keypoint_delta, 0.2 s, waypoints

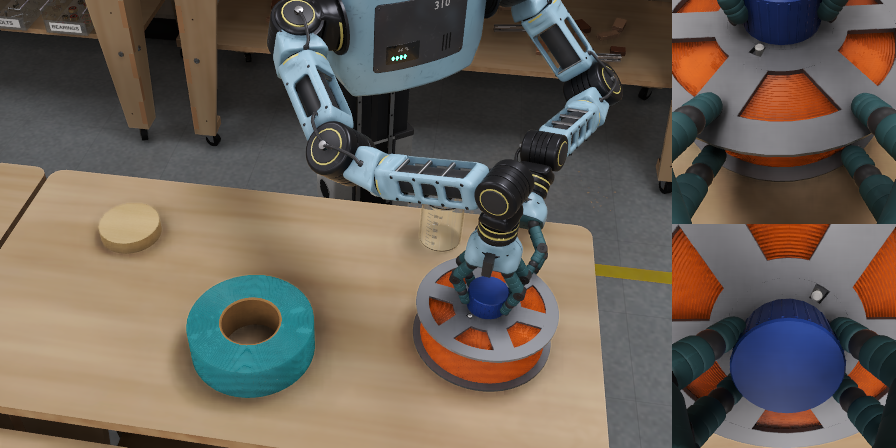R 236 986 894, 0 100 0, 93 0 -36, 46, tips 20 -29 130, 19 34 131, -19 34 131, -19 -30 131. L 281 1018 988, -37 54 -76, -90 0 44, 75, tips 19 47 131, 19 -44 131, -19 -46 132, -19 46 132. Base. Camera 1089, 0 68 73, 100 1 0

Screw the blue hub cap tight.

R501501499520499493480499509t500499500i500499500m500499500r500499500 L501502500496501502504502498t500500500i500497500m500500500r500500500 B500500500
